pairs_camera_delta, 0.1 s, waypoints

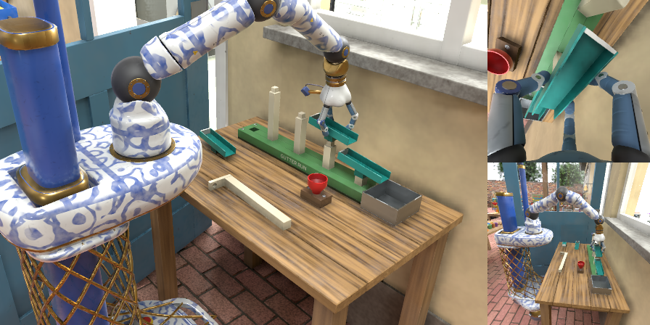R 280 -110 1497, 9 82 57, 76 -43 49, 59, tips 0 -40 146, 30 20 146, -30 19 146. Base. Camera 800, 1 -88 -48

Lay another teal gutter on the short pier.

position x=+0 y=+9 z=+5 rotation rx=-0.2 ry=+0.0 rz=-0.2 grip=-15 thumb thumb_x=+0 thumb_y=+7 thumb_z=-2 index index_x=-3 index_y=-4 index_z=-1 middle middle_x=+3 middle_y=-4 middle_z=-1 | base forward=+0 left=+0 turn_left=+0.0
